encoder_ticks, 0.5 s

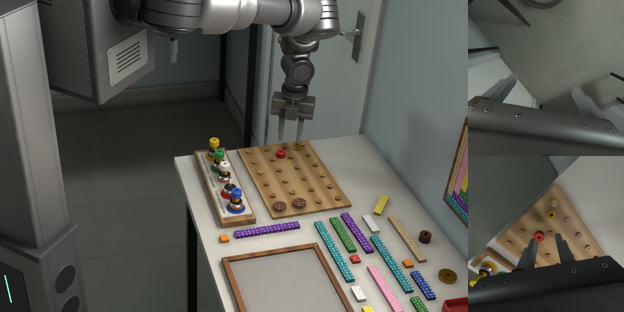R joints 73 24 -117 60 -53 3 -67, 572 -298 72, -1 1 -100, 30 -95 -1, 36. L joints 38 -6 -6 65 -3 -103 11, 633 172 171, 0 0 -100, 0 100 0, 110. Torso joints 888. Camera -801 -832 1010, 73 37 -57, 48 -88 3
2879,2323,718,2732,1440,2080,1287,36,2485,1984,1979,2783,2015,872,2174,110,888

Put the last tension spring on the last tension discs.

2855,2233,688,2498,1447,2195,1228,36,2485,1984,1980,2782,2015,873,2174,110,888
